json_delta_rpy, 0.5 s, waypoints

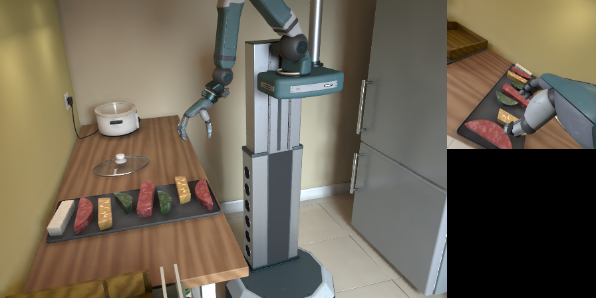R 137 -428 262, 22 -4 -97, -17 -99 0, 70, tips 15 5 124, 21 89 125, 4 90 125. Base. Camera 1324 -736 711, -87 30 -38, 34 94 -4

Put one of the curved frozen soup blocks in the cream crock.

{"arm": {"position": {"x": 0.0, "y": -0.1, "z": -118.4}, "rotation": {"roll": -0.1, "pitch": -0.1, "yaw": 0.1}, "thumb": {"thumb_x": 0.1, "thumb_y": -0.3, "thumb_z": 0.0}, "index": {"index_x": 0.0, "index_y": 0.4, "index_z": 0.2}, "middle": {"middle_x": 0.0, "middle_y": 0.2, "middle_z": 0.0}}, "base": {"forward": -0.1, "left": 0.0, "turn_left": 0.0}}
